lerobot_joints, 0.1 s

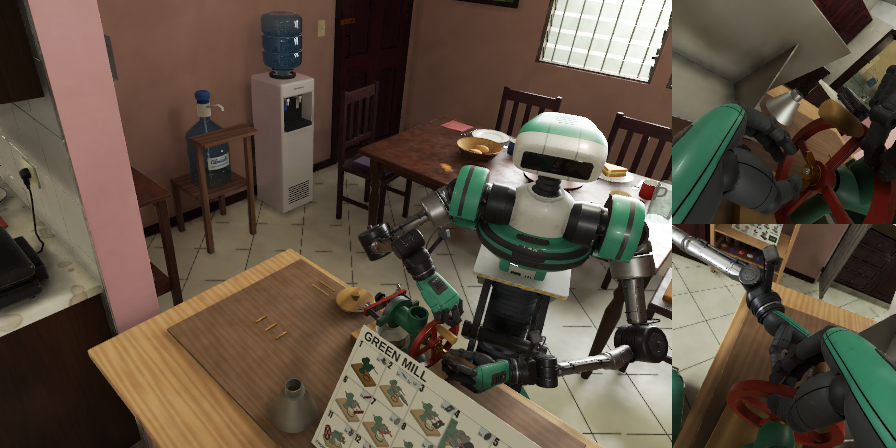R joints 50 47 -23 110 93 -93 -8, 434 -153 217, -24 14 -96, 50 87 0, 8, tips 15 34 124, 24 57 125, 6 57 125, -10 43 56, -22 42 51. L joints 38 24 -49 95 96 -28 27, 484 -123 138, -29 -94 -16, -95 30 -1, 22, tips 15 -28 124, 24 -65 125, 6 -65 125, -10 -40 64, -21 -39 58. Torso joints 255. Base. Camera 1381 -63 1026, -78 -34 -52, -41 91 4
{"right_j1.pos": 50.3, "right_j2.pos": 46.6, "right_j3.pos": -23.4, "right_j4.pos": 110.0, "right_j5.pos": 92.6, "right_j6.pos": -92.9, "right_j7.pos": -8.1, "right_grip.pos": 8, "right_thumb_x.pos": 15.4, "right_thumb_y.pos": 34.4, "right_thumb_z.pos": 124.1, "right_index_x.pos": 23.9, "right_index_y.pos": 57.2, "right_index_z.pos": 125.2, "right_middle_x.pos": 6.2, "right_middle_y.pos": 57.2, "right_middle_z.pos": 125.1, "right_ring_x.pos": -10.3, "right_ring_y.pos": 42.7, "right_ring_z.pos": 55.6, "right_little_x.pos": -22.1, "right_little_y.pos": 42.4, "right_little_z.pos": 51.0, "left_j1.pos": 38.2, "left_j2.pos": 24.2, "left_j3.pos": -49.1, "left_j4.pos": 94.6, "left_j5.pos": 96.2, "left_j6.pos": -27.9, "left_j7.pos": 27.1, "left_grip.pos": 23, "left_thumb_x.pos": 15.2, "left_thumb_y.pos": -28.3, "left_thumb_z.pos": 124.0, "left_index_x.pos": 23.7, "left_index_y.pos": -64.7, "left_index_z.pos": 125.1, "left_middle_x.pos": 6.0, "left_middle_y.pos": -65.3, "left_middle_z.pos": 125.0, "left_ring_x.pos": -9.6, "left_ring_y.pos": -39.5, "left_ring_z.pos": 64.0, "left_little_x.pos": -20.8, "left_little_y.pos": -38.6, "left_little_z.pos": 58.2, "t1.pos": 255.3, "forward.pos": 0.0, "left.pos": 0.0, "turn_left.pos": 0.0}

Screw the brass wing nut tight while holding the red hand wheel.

{"right_j1.pos": 50.2, "right_j2.pos": 46.9, "right_j3.pos": -23.5, "right_j4.pos": 111.0, "right_j5.pos": 91.8, "right_j6.pos": -92.6, "right_j7.pos": -8.0, "right_grip.pos": 0, "right_thumb_x.pos": 16.9, "right_thumb_y.pos": 62.7, "right_thumb_z.pos": 111.4, "right_index_x.pos": 21.0, "right_index_y.pos": 43.0, "right_index_z.pos": 120.1, "right_middle_x.pos": 5.1, "right_middle_y.pos": 45.8, "right_middle_z.pos": 119.6, "right_ring_x.pos": -10.4, "right_ring_y.pos": 43.0, "right_ring_z.pos": 55.2, "right_little_x.pos": -21.7, "right_little_y.pos": 42.3, "right_little_z.pos": 51.0, "left_j1.pos": 38.2, "left_j2.pos": 24.1, "left_j3.pos": -49.1, "left_j4.pos": 94.5, "left_j5.pos": 96.2, "left_j6.pos": -27.9, "left_j7.pos": 27.0, "left_grip.pos": 22, "left_thumb_x.pos": 14.9, "left_thumb_y.pos": -28.1, "left_thumb_z.pos": 124.0, "left_index_x.pos": 23.4, "left_index_y.pos": -64.0, "left_index_z.pos": 124.7, "left_middle_x.pos": 6.0, "left_middle_y.pos": -65.5, "left_middle_z.pos": 125.0, "left_ring_x.pos": -9.6, "left_ring_y.pos": -39.5, "left_ring_z.pos": 65.2, "left_little_x.pos": -20.7, "left_little_y.pos": -38.8, "left_little_z.pos": 58.9, "t1.pos": 255.3, "forward.pos": 0.0, "left.pos": 0.1, "turn_left.pos": 0.0}
